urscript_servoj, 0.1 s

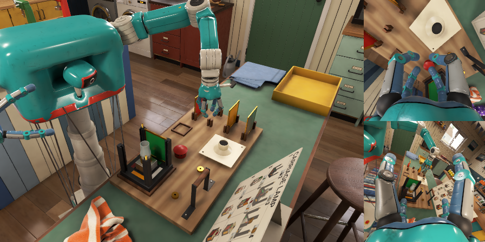R joints 35 44 5 103 128 -80 62, 416 -215 1273, -4 100 -7, 97 2 -26, 126, tips 0 -73 123, 72 0 123, 0 72 123, -72 0 123. L joints 97 68 -100 97 -78 73 58, 490 330 1064, 3 5 -100, 97 25 5, 30, tips 0 22 123, 22 0 123, 0 -21 123, -22 0 123. Torso joints 532. Camera 1014 -299 1628, -59 54 -60, 67 74 2
servoj([0.6092, 0.7759, 0.0870, 1.8023, 2.2367, -1.3953, 1.0858]) # right
rq_move(0) # right
set_thumb([0.000, -0.073, 0.123]) # right
set_index([0.072, 0.000, 0.123]) # right
set_middle([0.000, 0.072, 0.123]) # right
set_ring([-0.072, 0.000, 0.123]) # right
servoj([1.6846, 1.1948, -1.7472, 1.6911, -1.3609, 1.2730, 1.0137]) # left
rq_move(195) # left
set_thumb([0.000, 0.022, 0.123]) # left
set_index([0.022, 0.000, 0.123]) # left
set_middle([0.000, -0.021, 0.123]) # left
set_ring([-0.022, 0.000, 0.123]) # left
set_torso([0.532])

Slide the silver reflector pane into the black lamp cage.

servoj([1.6377, 1.2174, -1.7406, 1.5655, -1.3606, 1.3116, 0.6739]) # left
set_middle([0.000, -0.022, 0.123]) # left
